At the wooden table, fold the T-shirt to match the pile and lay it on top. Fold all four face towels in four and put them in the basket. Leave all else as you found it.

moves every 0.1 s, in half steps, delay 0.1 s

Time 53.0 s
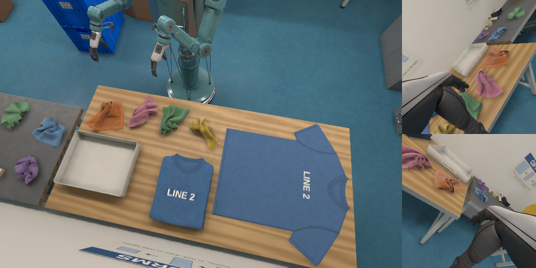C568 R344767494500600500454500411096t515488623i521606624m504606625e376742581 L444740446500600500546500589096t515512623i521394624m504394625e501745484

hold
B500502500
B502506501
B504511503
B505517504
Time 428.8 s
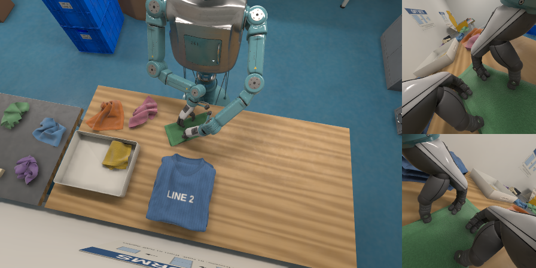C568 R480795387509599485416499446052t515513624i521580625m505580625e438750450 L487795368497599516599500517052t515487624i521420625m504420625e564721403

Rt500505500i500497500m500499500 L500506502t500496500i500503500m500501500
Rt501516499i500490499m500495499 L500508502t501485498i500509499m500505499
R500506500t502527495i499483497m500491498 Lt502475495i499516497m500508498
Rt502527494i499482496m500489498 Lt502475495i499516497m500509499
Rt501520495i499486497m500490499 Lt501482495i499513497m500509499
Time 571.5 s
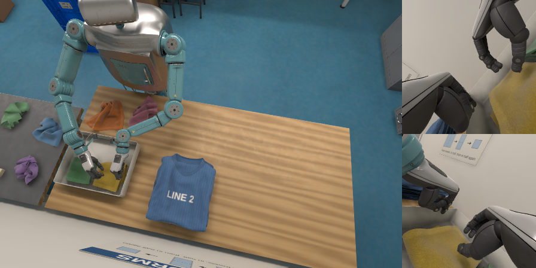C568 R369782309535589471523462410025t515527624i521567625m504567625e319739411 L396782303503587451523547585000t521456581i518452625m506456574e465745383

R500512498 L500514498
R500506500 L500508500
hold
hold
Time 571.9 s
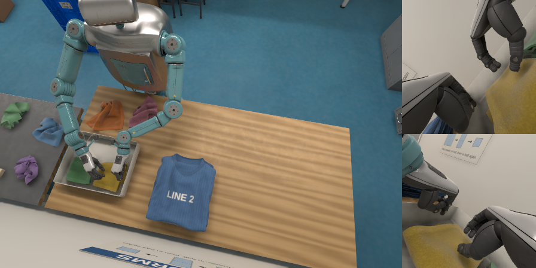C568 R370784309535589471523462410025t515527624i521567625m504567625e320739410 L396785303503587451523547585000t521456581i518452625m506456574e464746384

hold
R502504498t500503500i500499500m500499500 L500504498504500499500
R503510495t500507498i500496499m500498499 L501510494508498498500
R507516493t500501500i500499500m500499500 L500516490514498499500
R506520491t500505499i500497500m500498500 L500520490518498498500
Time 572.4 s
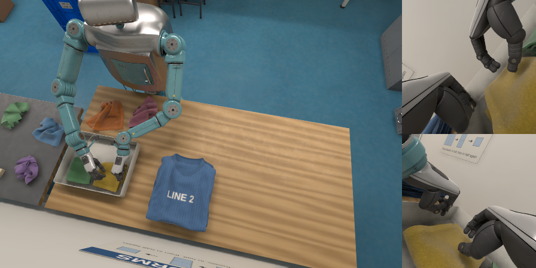C568 R370785308535589471523462410019t515531624i521564625m504566625e321740410 L396787302504589454523544587000t521456581i518452625m506456574e463746384

R506518491t500499501i500500501 L500520490518498498500
R506516491t500502500i500496500m500495500 L500518492516498497500
R505512493t500502500i500498500m500498500 L499512494512498498500
R503510495t500501500i500498500m500498500 L499508494508500500500
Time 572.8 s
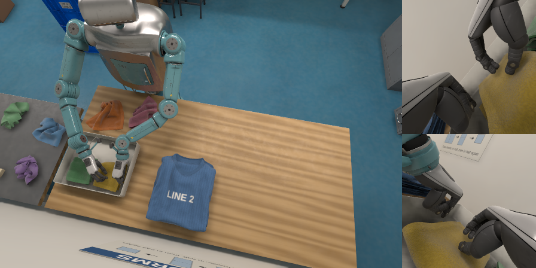C568 R372789307535589471523462410016t515532624i521562625m504563625e325740408 L396791301506594466522533592000t521456581i518452625m506456574e459743383

Rt500503499i500498499
Rt501509498i500493498m500496499 L500502500502500500500
Rt500501500i500499500m500499500
R500500500t500506498i500496499m500497499
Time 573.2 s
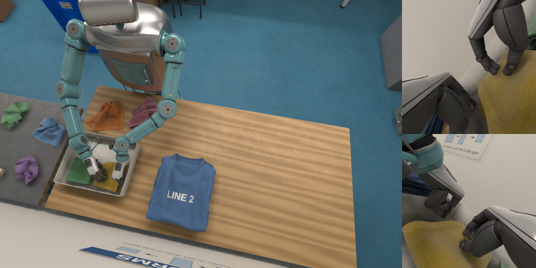C568 R372790306535589471523462410007t516537623i521558624m504561625e327740408 L396792300505595468522530593000t521456581i518452625m506456574e457742382

Rt499495501i500503501m500501500
R500502500
R500506500t499495502m500501501
R500510500
R500510500
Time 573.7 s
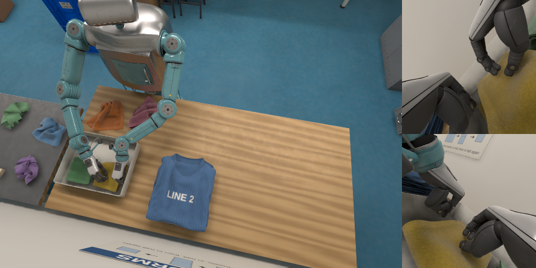C568 R372791306535589471523462410012t515534624i521560625m504561625e327741408 L396792300506595468522530593000t521456581i518452625m506456574e457742382

R500512500t500499500
R500514500
R500514500t500498501
R500498500t500497501
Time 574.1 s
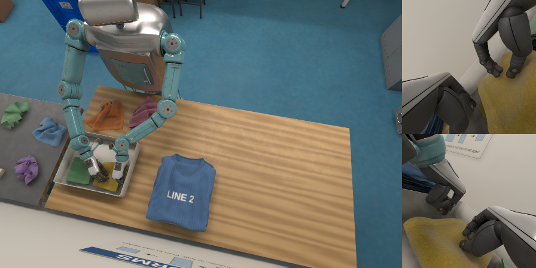C568 R372792306535589471523462410010t516535624i521560625m504561626e329741408 L396792301506595468522530593000t521456581i518452625m506456574e457742382

Rt499496501
hold
Rt499496501
Rt499496501
Rt499495501
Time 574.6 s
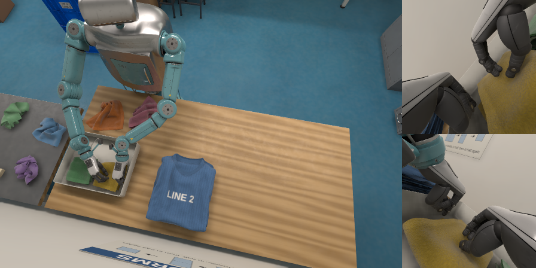C568 R372792306535589471523462410011t516534624i521560625m504561626e328741407 L396792301506595468522530593000t521456581i518452625m506456574e457742382

R502502502
L500504500
L500506500
L500510500
Rt499495501 L500512500
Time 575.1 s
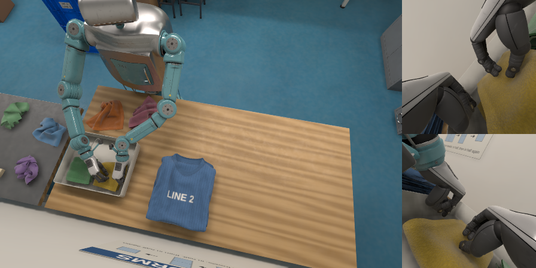C568 R372792306535589471523462410012t515533624i521560625m504561626e328741408 L396792301506595468522530593000t521456581i518452625m506456574e457742383

L500512500
L500512500
L500510500
L500510500
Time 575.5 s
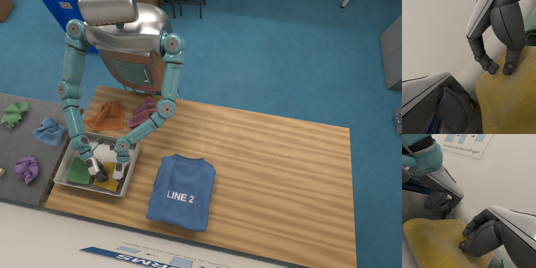C568 R372792306535589471523462410012t515533624i521560625m504561626e328741408 L396795301506595468522530593000t521456581i518452625m506456574e456743383

L500508500
L500506500
Li499500500
R500500500 L500500500
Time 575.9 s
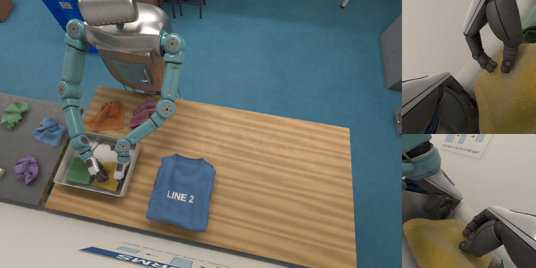C568 R372792306535589471523462410013t515533624i521560625m504561626e328741408 L396796301505595468522530593000t521456581i518452625m506456574e455743384

hold
Rt500496501
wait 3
L499502496502500500500
L499502494
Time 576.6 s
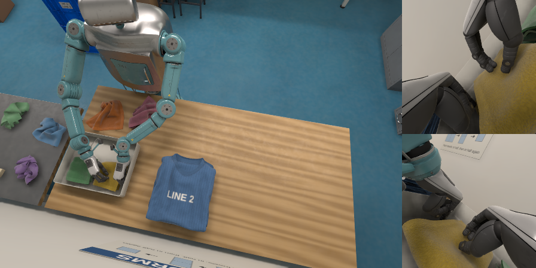C568 R372791306535589471523462410013t515532625i521560625m504561626e328741408 L396796301506595468522530593000t521456581i517452625m506456574e456743383

Rt500497500 L498502492500500500500
L498504490498500500500
L498504488496500501500
Rt500498501 L498502488
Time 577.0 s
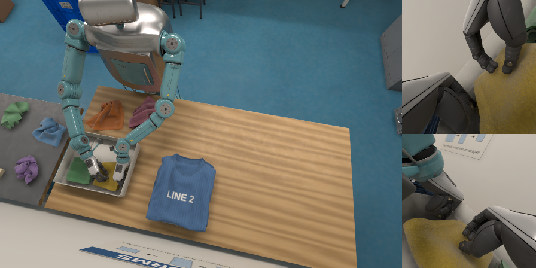C568 R372791306535589471523462410013t515532624i521560625m504561626e328741408 L396796299506595468522530593000t521456581i517453624m506456574e454742383

L496502491498500500500
L496502491496500501500
L496502489
Rt500498500 L496502489498500500500
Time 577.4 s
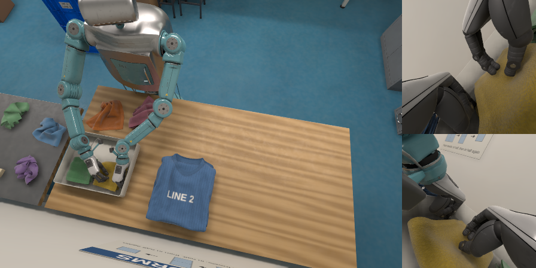C568 R372791306535589471523462410013t515532625i521560625m504561626e328741408 L395796297505594466522532592000t521456581i517453624m506456574e451742383

L494502489496500501500i499498500
L494502489
L494504491498502500500e485486497
L494502491498502500500i499497501e487486496
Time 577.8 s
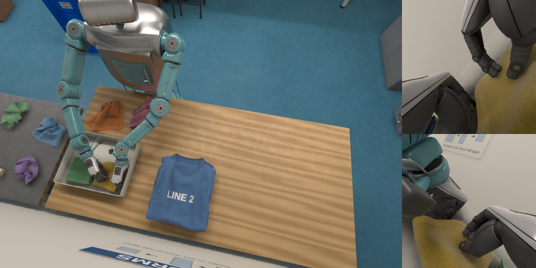C568 R372791306535589471523462410013t515533624i521560625m504561626e328741408 L394796295505593464522534591000t521456580i517454624m506456574e448740384

L496502493e489490498
L497504495e492492500
Li499496501e494494499
L500502498
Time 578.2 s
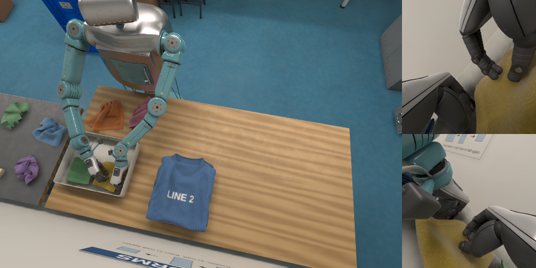C568 R372791306535589471523462410013t515533624i521560625m504561626e328741408 L393796293504593463522535591000t521456581i517453624m506456574e445738383

R500502498t499498501
Li499496501
hold
R500500500 L500500500i499495501
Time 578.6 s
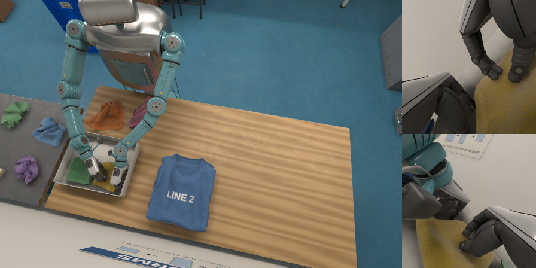C568 R372791306535589471523462410013t515532625i521560625m504561626e328741408 L393796293504593463522535591000t521456581i517453624m506456574e445737383

R498488502 L500490500
R496472503 L502478500i499495502
R491456504t499499500 L502462502498500502500i499496501
R487448507t500501500 L505452505i500499500
